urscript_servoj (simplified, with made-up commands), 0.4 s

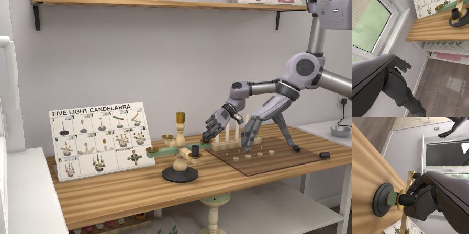R joints -5 6 88 64 -49 -131, 474 -183 157, 75 5 -66, 1 100 9, 27, tips 12 27 124, 22 69 126, 5 68 125, -12 43 56, -28 40 51. L joints -22 10 132 0 -82 0, 317 326 303, -15 17 -97, -99 4 16, 96, tips 15 12 123, 26 -105 124, 5 -106 125, -16 -106 122, -40 -102 103. Torso joints 790. Base. Camera 509 1230 618, 6 -96 -26, -100 -7 0
right: servoj([-0.0841, 0.1097, 1.5302, 1.1244, -0.8597, -2.2938])
right: rq_move(183)
right: set_thumb([0.012, 0.027, 0.124])
right: set_index([0.022, 0.069, 0.126])
right: set_middle([0.005, 0.068, 0.125])
right: set_ring([-0.012, 0.043, 0.056])
right: set_little([-0.028, 0.040, 0.051])
left: servoj([-0.3855, 0.1754, 2.3070, 0.0029, -1.4302, 0.0018])
left: rq_move(0)
left: set_thumb([0.015, 0.012, 0.123])
left: set_index([0.026, -0.105, 0.124])
left: set_middle([0.005, -0.106, 0.125])
left: set_ring([-0.016, -0.106, 0.122])
left: set_little([-0.040, -0.102, 0.103])
set_torso([0.790])
set_base([0.000, 0.000, 0.0000])

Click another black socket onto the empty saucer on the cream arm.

right: servoj([-0.0925, 0.1099, 1.5613, 1.1050, -0.8701, -2.2641])
right: rq_move(161)
right: set_thumb([0.014, 0.022, 0.124])
right: set_index([0.023, 0.072, 0.126])
right: set_middle([0.005, 0.072, 0.125])
right: set_ring([-0.012, 0.040, 0.065])
right: set_little([-0.027, 0.037, 0.058])
set_base([0.000, 0.000, -0.0002])
